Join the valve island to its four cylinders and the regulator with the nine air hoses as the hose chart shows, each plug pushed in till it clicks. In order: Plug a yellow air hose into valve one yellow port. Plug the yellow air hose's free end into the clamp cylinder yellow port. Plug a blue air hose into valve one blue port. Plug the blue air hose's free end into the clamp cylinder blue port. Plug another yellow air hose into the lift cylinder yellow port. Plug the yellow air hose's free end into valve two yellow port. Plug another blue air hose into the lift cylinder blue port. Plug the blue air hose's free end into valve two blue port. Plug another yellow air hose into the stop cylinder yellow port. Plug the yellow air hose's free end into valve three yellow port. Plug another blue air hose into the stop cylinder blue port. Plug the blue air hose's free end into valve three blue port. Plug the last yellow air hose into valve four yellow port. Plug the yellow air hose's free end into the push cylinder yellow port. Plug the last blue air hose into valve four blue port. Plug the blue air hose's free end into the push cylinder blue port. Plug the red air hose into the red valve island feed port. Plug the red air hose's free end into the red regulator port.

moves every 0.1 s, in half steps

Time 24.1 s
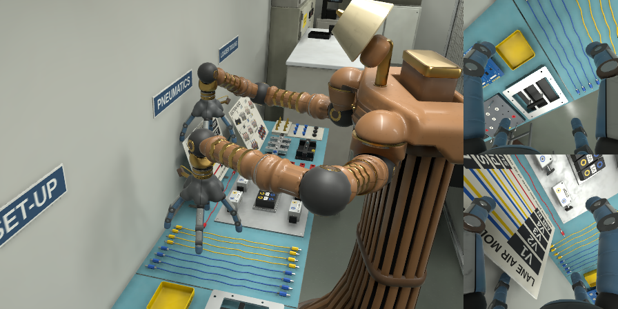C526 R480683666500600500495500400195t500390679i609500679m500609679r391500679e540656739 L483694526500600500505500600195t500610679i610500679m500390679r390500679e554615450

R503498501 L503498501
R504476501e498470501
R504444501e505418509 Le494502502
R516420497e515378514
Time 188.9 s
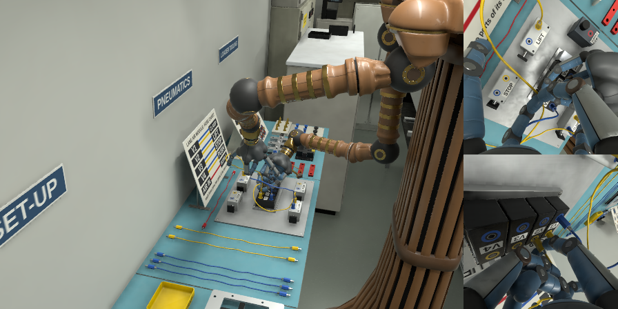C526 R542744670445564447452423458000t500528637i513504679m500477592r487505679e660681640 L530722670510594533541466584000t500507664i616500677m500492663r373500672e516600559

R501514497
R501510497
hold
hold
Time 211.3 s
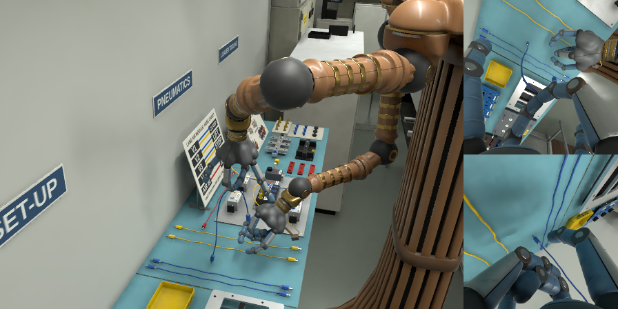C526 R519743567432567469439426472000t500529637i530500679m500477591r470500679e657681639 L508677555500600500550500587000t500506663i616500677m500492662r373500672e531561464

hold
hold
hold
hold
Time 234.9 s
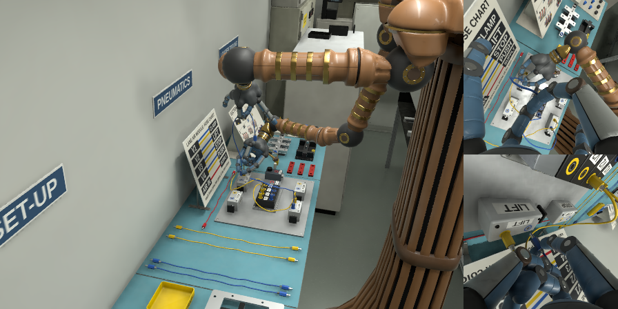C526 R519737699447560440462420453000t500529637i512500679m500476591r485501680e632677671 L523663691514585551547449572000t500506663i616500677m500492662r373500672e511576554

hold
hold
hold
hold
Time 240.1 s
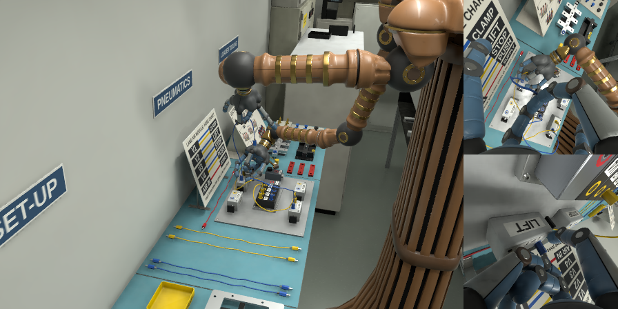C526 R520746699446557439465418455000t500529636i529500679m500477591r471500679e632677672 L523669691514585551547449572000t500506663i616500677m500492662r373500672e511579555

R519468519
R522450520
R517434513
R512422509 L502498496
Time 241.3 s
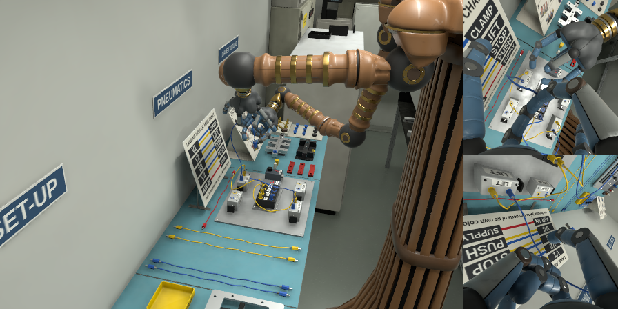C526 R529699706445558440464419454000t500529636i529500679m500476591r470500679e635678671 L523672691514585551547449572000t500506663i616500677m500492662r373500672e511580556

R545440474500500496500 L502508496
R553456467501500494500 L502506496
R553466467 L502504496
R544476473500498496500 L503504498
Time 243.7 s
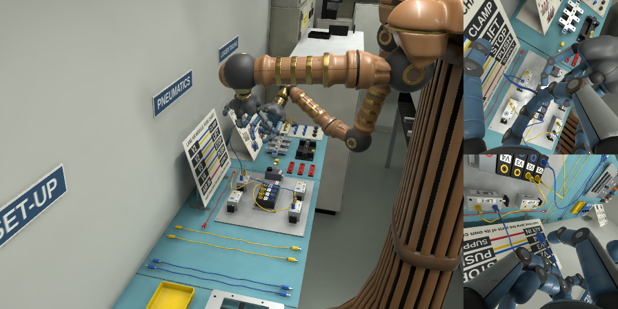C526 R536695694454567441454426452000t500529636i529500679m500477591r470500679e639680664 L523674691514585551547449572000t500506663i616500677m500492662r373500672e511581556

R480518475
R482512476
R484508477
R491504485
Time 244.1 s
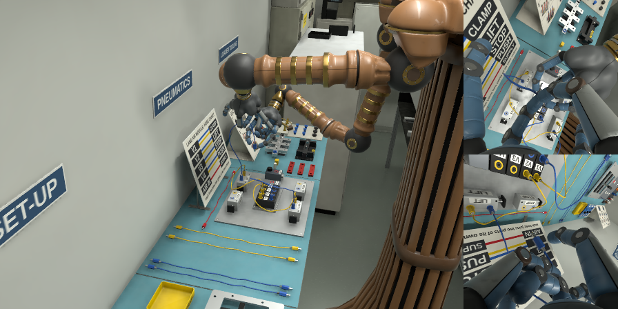C526 R532698689455568442453427451000t500529636i529500679m500476591r470500679e638680663 L523674691514585551547449572000t500506663i616500677m500492662r373500672e511581556

hold
hold
hold
hold
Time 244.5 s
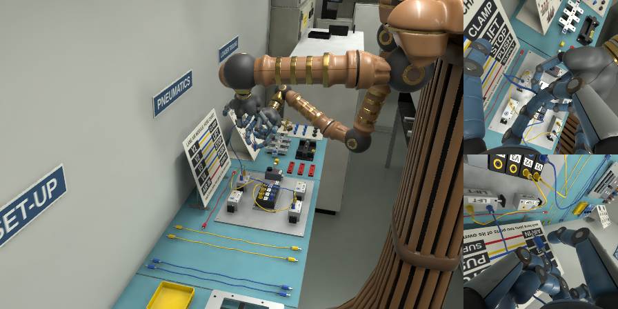C526 R532698689455568442453427452000t500529636i529500679m500477591r470500679e639680663 L523674691514585551547449572000t500506663i616500677m500492662r373500672e511581556

hold
L502498496
hold
hold
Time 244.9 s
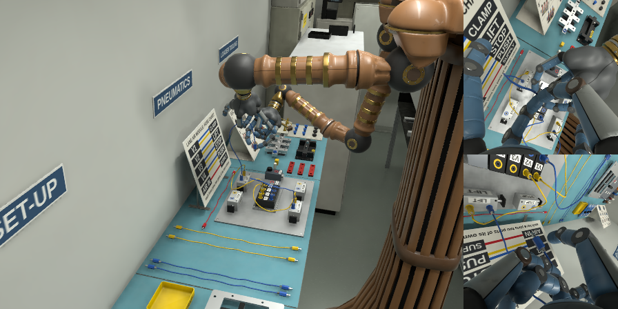C526 R532698689455568442453426452000t500529636i529500679m500476591r470500679e639680663 L523674691514585551547449572000t500506663i616500677m500492662r373500672e511581556

hold
hold
Ri493500500r508500500
Ri492500500
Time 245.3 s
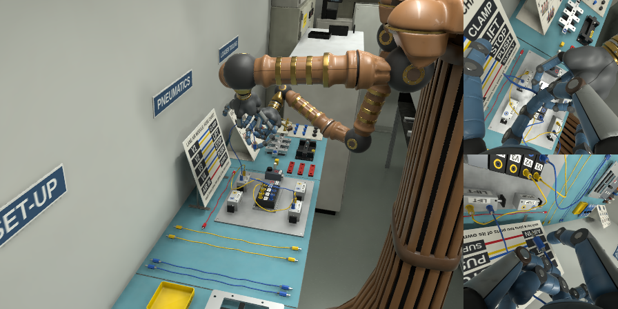C526 R532698689455568442453426452000t500529636i526500679m500477590r474500679e639680663 L523674691514585551547449572000t500506663i616500677m500492662r373500672e511581556

Ri492500500r508500500
Ri492500500r508500500
Ri492500500r508500500
Ri491500498r509500498
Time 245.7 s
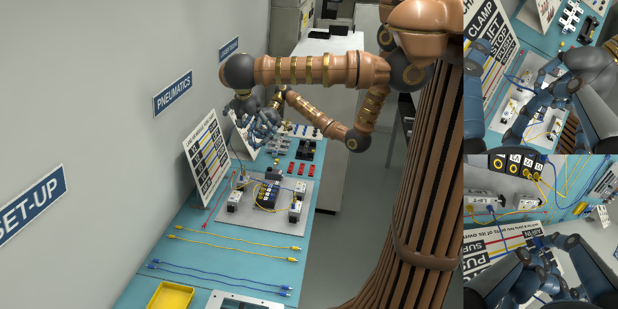C526 R532698689455568442453426452000t500529636i517500679m500476591r483500679e639680663 L523674691514585551547449572000t500506663i616500677m500492662r373500672e511581556

Ri488500496r512500496
Ri488499495r512500495
Ri487499495r512500495
Ri486498493r514500494
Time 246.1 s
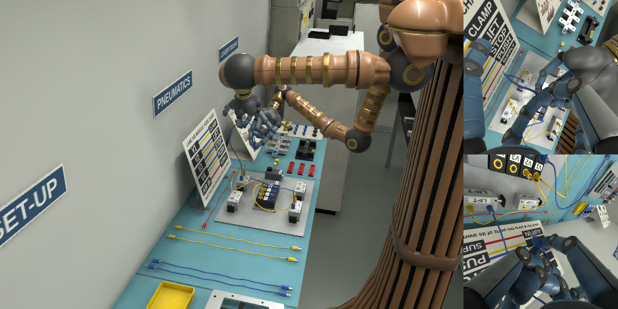C526 R532698689455568442453426452000t500529636i514501680m500476590r487499679e639680663 L523674691514585551547449572000t500506663i616500677m500492662r373500672e511581556

hold
Rr513501493
Ri484499491r518501489
Ri482500490
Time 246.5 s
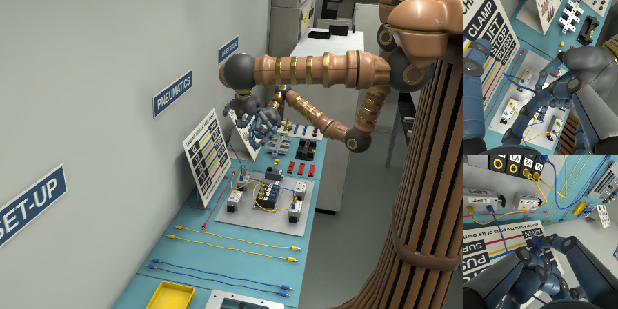C526 R532698689455568442453426452000t500529636i515500680m500477591r488499679e639680663 L523674691514585551547449572000t500506663i616500677m500492662r373500672e511581556

Rr517501490
Ri482499489
hold
hold
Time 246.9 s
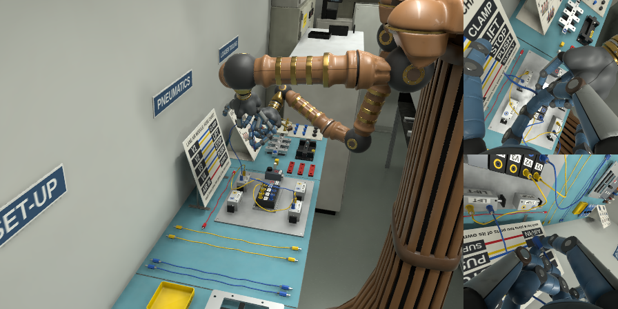C526 R532698689455568442453426452000t500529636i515501680m500476590r488499679e639680663 L523674691514585551547449572000t500506663i616500677m500492662r373500672e511581556

hold
hold
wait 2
R521498480501502502500 L516500481496498500500
R538498462500504504500 L533502463491496501500
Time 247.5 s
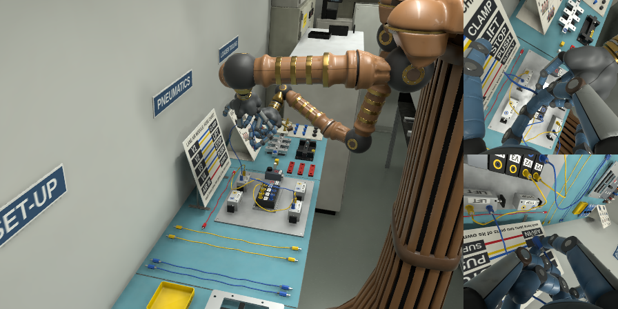C526 R533698688454568442453426452000t500529636i515501680m500476591r488499679e640681661 L524674690514586550547450573000t500506663i616500677m500492662r373500672e511580556

R551498449500506507500 L546500448488496500500
R560498441498506508500 L551500442487494501500
R568502434498508508500 L556508435482494502500
R568512434498508508500e564492402 L558516434481494500500
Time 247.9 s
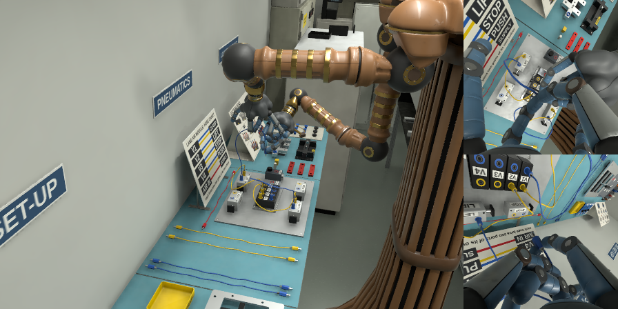C526 R545698676447565445454424455000t500529636i515501680m500476590r488499679e654682644 L534675678511590541544458580000t500506663i616500677m500492662r373500672e510572553

R557538444498506508500 L550542443484494501500
R539566457499504506500 L535570457488496500500
R522588475499502503500 L517590475493498500500
R505594490 L503596489
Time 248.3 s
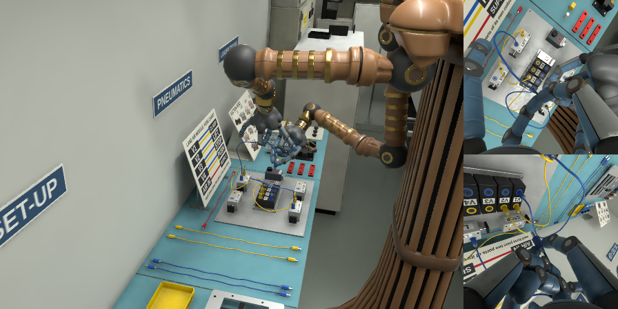C526 R554711667442562446456421457000t500529636i515501680m500477591r488499679e664679627 L542689668509594534541466584000t500506663i616500677m500492662r373500672e511576555

R498590497 L500592496
R501582497 L501582497
R502568496 L502568496500500500500
R502556496 L503556493
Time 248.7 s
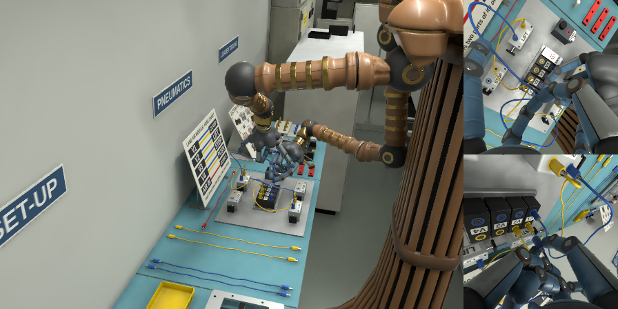C526 R554729666442561446456421457000t500529636i515501680m500476591r488499679e665679627 L541708668510594533541466585000t500506663i616500677m500492662r373500672e513589557

R501544497 L501544494
R501534497 L500534496
R501518497 L501518497
hold
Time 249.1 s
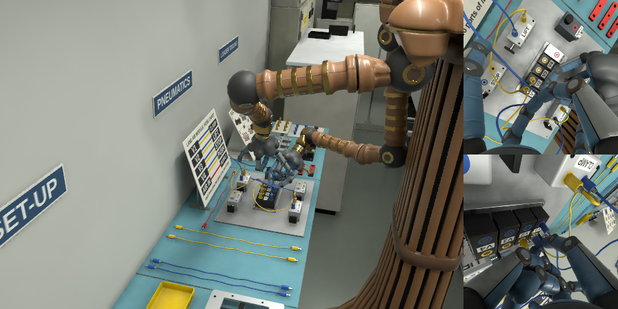C526 R554737666442561446456421457000t500529636i515501680m500477591r488499679e664679628 L541715667510594533541466585000t500506663i616500677m500492662r373500672e514594558

hold
hold
R501502497504500502500e492500495 L503502498
R499506498507500503500 L502506499
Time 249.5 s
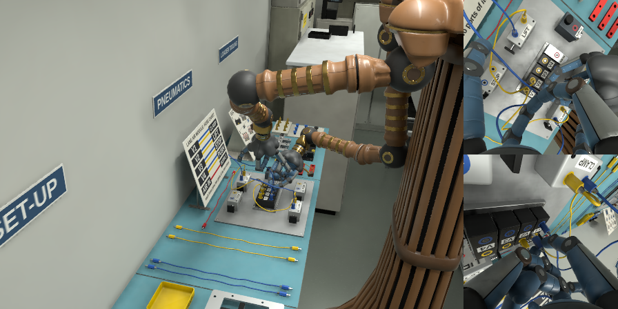C526 R553738666442562447457421456000t500529636i515501680m500476591r488499679e664679627 L541716668509594533541466585000t500506663i616500677m500492662r373500672e514594558

R500508500 L501508497
R501508497502500499500 L502508496
R503506498 L503508498
R503504498 L503506498
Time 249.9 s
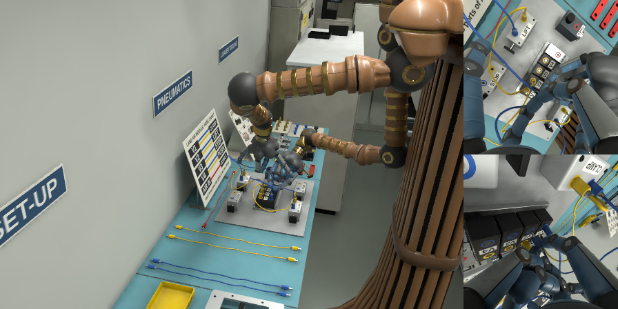C526 R553740666442563448457422455000t500529636i515501680m500477591r488499679e664679627 L541718668509594533541466585000t500506663i616500677m500492662r373500672e515596558

R502506499 L503506498
R501508497 L501506497
R501508497 L501508497
R502510499 L501510497
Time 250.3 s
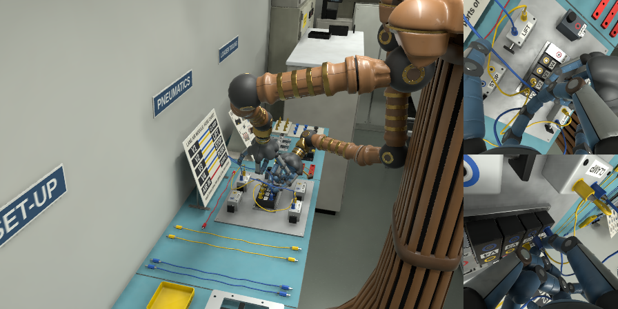C526 R553741666442563448457422455000t500529636i515502680m500476591r488499679e664679627 L541719667509594533541466585000t500506663i616500677m500492662r373500672e515597559

R503512498 L503510498
R503514498 L502508499
R502516499
R502516499
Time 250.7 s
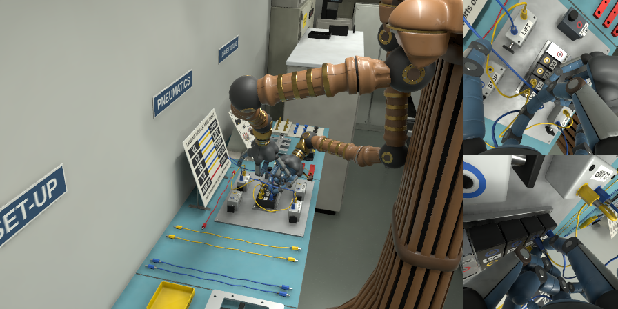C526 R553744667442562448457422455000t500529636i515505680m500476590r488503679e664679627 L541721668510594533541466585000t500506663i616500677m500492662r373500672e515598559

R502516499
R502514499
hold
hold
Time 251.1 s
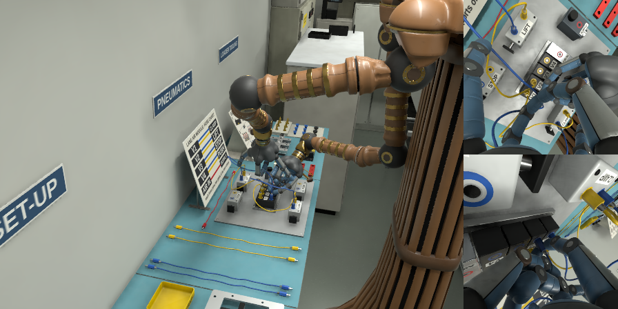C526 R554745667442562448457422455000t500529636i515507680m500476591r488504679e663679628 L541721668509594533541466585000t500506663i616500677m500492662r373500672e515598559

R501508497502500499500i505499500r494500500
Ri508500501r492500501
Ri508500501r492500501
Ri508499500r492499500
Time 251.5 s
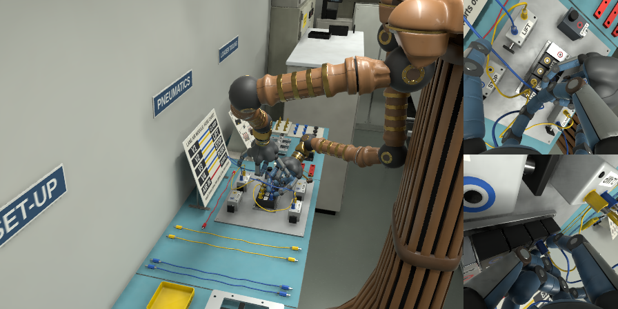C526 R553746667442563448457422454000t500529636i522506680m500476590r481504679e663679628 L541722668510594533541466585000t500506663i616500677m500492662r373500672e515598559

R503496498i508497500r492498500
Ri507495499r492497500
Rr493497500
Ri502497499
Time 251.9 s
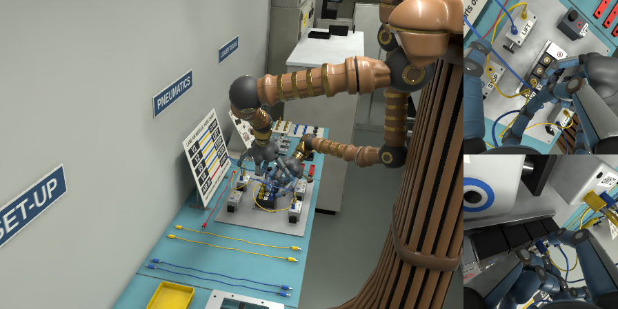C526 R554746667442563448457422454000t500529636i529502679m500476591r472501679e664679628 L541721668509594533541466585000t500506663i616500677m500492662r373500672e515598559

hold
hold
hold
R510488505 L503504489499492498500
R521478515 L503510479499482494500
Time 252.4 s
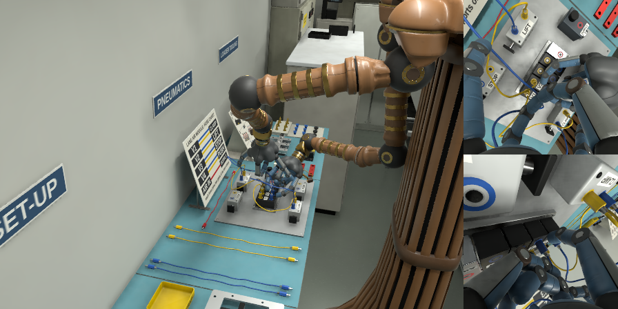C526 R554745667442563448457422454000t500529636i529500678m500476590r471500679e664679627 L541722667509594533539466586000t500506663i616500677m500492662r373500672e515599559

R528470523 L505514474499476491500
R531466523 L505518471498472489500
R531466523 L503518470496470490500
R528470523 L504518472496472490500
